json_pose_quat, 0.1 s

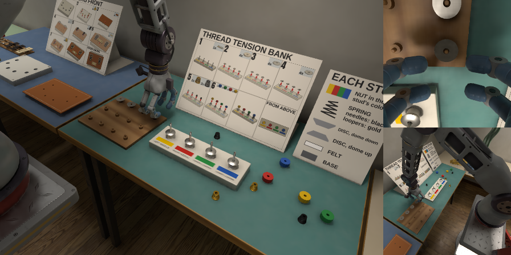R 703 46 51, 0 0 -100, 100 1 0, 38, tips 18 -27 131, 18 27 131, -18 28 131, -18 -27 131. Base. Camera 120 -429 575, 68 40 -62, 55 -84 6
{"arm": {"position": [0.703, 0.046, 0.051], "rotation": [0.003, -0.703, -0.711, 0.000], "gripper": 0.038, "thumb": [0.018, -0.027, 0.131], "index": [0.018, 0.027, 0.131], "middle": [-0.018, 0.028, 0.131], "ring": [-0.018, -0.027, 0.131]}, "base": [0.000, 0.000, 0.000]}

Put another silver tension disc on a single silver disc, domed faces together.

{"arm": {"position": [0.703, 0.047, 0.034], "rotation": [0.003, -0.703, -0.711, 0.004], "gripper": 0.039, "middle": [-0.018, 0.027, 0.131]}}
